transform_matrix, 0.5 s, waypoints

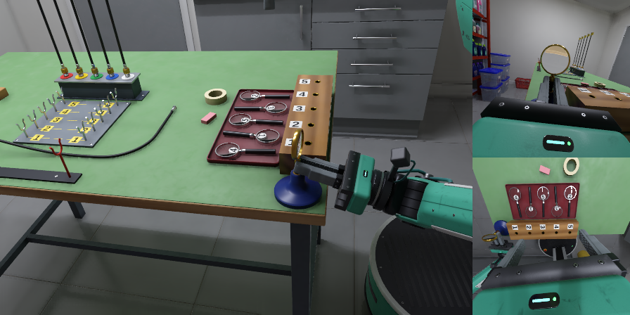R 578 -4 294, 0 0 -100, 0 -100 0, 110. L 530 278 69, 94 -27 22, -27 -96 0, 9. Camera 567 851 517, 11 -80 -59, -99 -7 -10
right matrix: 1.000 -0.002 -0.002 0.578 -0.002 -1.000 -0.002 -0.004 -0.002 0.002 -1.000 0.294; gripper: 0.110
left matrix: -0.216 -0.273 0.937 0.530 0.060 -0.962 -0.266 0.278 0.974 -0.001 0.225 0.069; gripper: 0.009

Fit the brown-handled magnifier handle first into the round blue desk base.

right matrix: 1.000 -0.001 -0.001 0.578 -0.001 -1.000 -0.001 -0.004 -0.001 0.001 -1.000 0.294
left matrix: -0.208 -0.272 0.940 0.529 0.059 -0.962 -0.265 0.278 0.976 0.001 0.216 0.069; gripper: 0.040
